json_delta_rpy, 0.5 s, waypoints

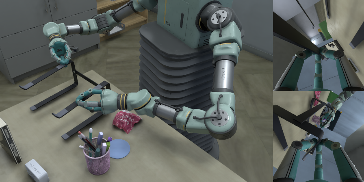R 553 -177 153, 8 98 -18, 10 17 98, 0, tips 0 -12 146, 6 3 146, -5 4 146. L 579 91 143, 80 -60 -10, -12 0 -99, 0, tips 0 10 146, 5 -4 145, -5 -4 145. Camera 763 854 803, -38 -68 -63, -88 48 1

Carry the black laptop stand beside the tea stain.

{"right": {"position": {"x": -0.9, "y": 0.4, "z": -12.7}, "rotation": {"roll": -0.3, "pitch": 0.1, "yaw": 0.1}, "grip": 0.19, "thumb": {"thumb_x": 0.0, "thumb_y": 23.4, "thumb_z": -14.7}, "index": {"index_x": -28.5, "index_y": -16.3, "index_z": -25.7}, "middle": {"middle_x": 26.9, "middle_y": -16.8, "middle_z": -25.1}}, "left": {"position": {"x": -0.3, "y": 1.5, "z": -13.4}, "rotation": {"roll": 0.2, "pitch": -0.3, "yaw": 0.1}, "grip": 0.19, "thumb": {"thumb_x": 0.0, "thumb_y": -24.9, "thumb_z": -16.2}, "index": {"index_x": -27.1, "index_y": 16.6, "index_z": -24.5}, "middle": {"middle_x": 26.4, "middle_y": 16.4, "middle_z": -24.2}}}
